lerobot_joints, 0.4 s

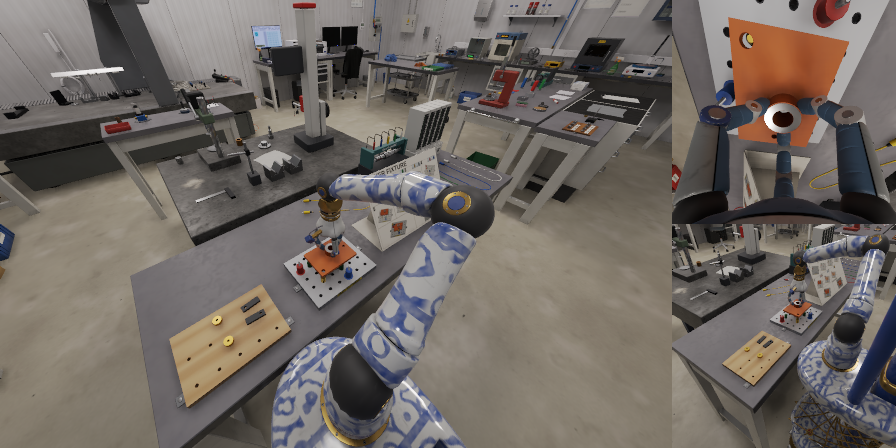R joints 88 49 83 112 -52 70 34, 416 -201 97, 1 1 -100, 94 -34 0, 35, tips 0 -26 146, 22 13 145, -23 13 145. Torso joints 525. Base. Camera 5 99 685, 57 -45 -68, -62 -79 0
{"j1.pos": 88.2, "j2.pos": 48.6, "j3.pos": 83.2, "j4.pos": 112.0, "j5.pos": -51.8, "j6.pos": 70.3, "j7.pos": 34.4, "grip.pos": 25, "thumb_x.pos": 0.0, "thumb_y.pos": -25.9, "thumb_z.pos": 145.9, "index_x.pos": 21.7, "index_y.pos": 12.6, "index_z.pos": 145.1, "middle_x.pos": -22.6, "middle_y.pos": 12.7, "middle_z.pos": 145.5, "t1.pos": 525.0, "forward.pos": 0.0, "left.pos": 0.0, "turn_left.pos": 0.0}

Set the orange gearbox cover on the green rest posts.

{"j1.pos": 86.1, "j2.pos": 49.1, "j3.pos": 81.6, "j4.pos": 111.0, "j5.pos": -51.7, "j6.pos": 71.2, "j7.pos": 34.7, "grip.pos": 14, "thumb_x.pos": 0.0, "thumb_y.pos": -4.8, "thumb_z.pos": 135.8, "index_x.pos": -1.3, "index_y.pos": -2.3, "index_z.pos": 132.1, "middle_x.pos": 1.5, "middle_y.pos": -4.1, "middle_z.pos": 130.5, "t1.pos": 525.1, "forward.pos": 0.2, "left.pos": -0.2, "turn_left.pos": 0.0}
